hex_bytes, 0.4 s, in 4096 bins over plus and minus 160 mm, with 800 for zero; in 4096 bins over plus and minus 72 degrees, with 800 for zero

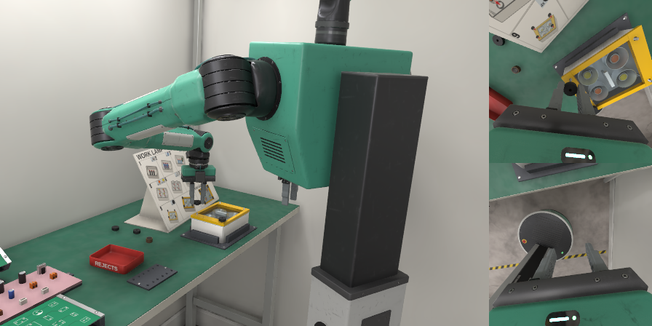R 174 455 1362, 0 100 0, 49 0 87, 56. L -132 504 1438, 0 100 0, 96 0 27, 24. Base. Camera 635, 1 24 97, 100 -6 0

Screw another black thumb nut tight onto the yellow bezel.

8008008008008008007E87EF80C954800800800FFF800800800
